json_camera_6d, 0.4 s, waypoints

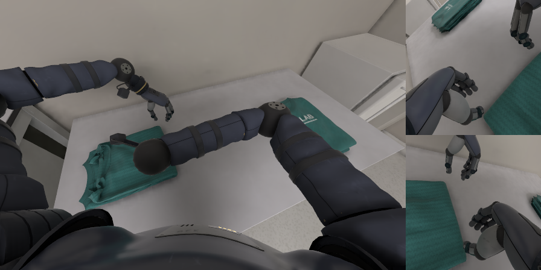R -122 71 495, -19 57 80, 29 -75 60, 32, tips 15 23 124, 21 70 125, 4 70 125, -13 71 122, -27 73 109. L -184 -75 600, -11 68 72, -99 2 -17, 32, tips 15 -23 125, 21 -71 125, 4 -70 125, -12 -71 122, -28 -73 109. Base. Head 6 54. Camera 543, 0 -58 -81
{"right": {"position": [-0.122, 0.071, 0.495], "rotation": [-0.936, -0.350, 0.024, 0.294, -0.747, 0.596], "gripper": 0.032, "thumb": [0.015, 0.023, 0.124], "index": [0.021, 0.070, 0.125], "middle": [0.004, 0.070, 0.125], "ring": [-0.013, 0.071, 0.122], "little": [-0.027, 0.073, 0.109]}, "left": {"position": [-0.184, -0.075, 0.600], "rotation": [0.130, 0.731, -0.670, -0.986, 0.022, -0.167], "gripper": 0.032, "thumb": [0.015, -0.023, 0.125], "index": [0.021, -0.071, 0.125], "middle": [0.004, -0.070, 0.125], "ring": [-0.012, -0.071, 0.122], "little": [-0.028, -0.073, 0.109]}, "base": [0.000, 0.000, 0.000], "head": [0.097, 0.948]}

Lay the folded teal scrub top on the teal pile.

{"right": {"position": [-0.118, 0.106, 0.528], "rotation": [-0.702, -0.664, 0.258, 0.679, -0.514, 0.524], "gripper": 0.031, "thumb": [0.015, 0.024, 0.124], "index": [0.021, 0.070, 0.125], "middle": [0.004, 0.070, 0.125], "ring": [-0.012, 0.071, 0.122], "little": [-0.027, 0.073, 0.109]}, "left": {"position": [-0.201, -0.040, 0.633], "rotation": [0.231, 0.690, -0.686, -0.967, 0.083, -0.243], "gripper": 0.032, "thumb": [0.015, -0.023, 0.124], "index": [0.021, -0.071, 0.125], "middle": [0.004, -0.070, 0.125], "ring": [-0.012, -0.071, 0.122], "little": [-0.028, -0.072, 0.109]}, "base": [0.000, 0.000, 0.000], "head": [0.095, 0.948]}
